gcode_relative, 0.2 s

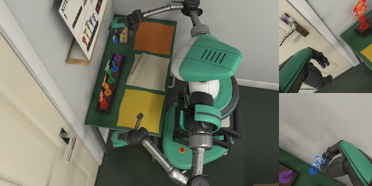R 603 -331 954, 23 -1 -97, 97 -5 23, 4, tips 15 38 124, 23 57 125, 6 56 125, -10 42 58, -22 41 53. L 457 319 933, 0 1 -100, -100 6 0, 26, tips 15 -26 124, 24 -67 126, 7 -67 125, -10 -41 66, -21 -39 60. Base. Camera 278 706 2293, 8 -44 -89, -99 -14 -2

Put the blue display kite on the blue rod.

T1 G91 G1 X-6.5 Y26.2 Z10.7 A0.1 B2.0 C-0.5 S0.0
T2 G91 G1 X0.0 Y0.0 Z0.0 A0.0 B0.0 C0.0 S26.3
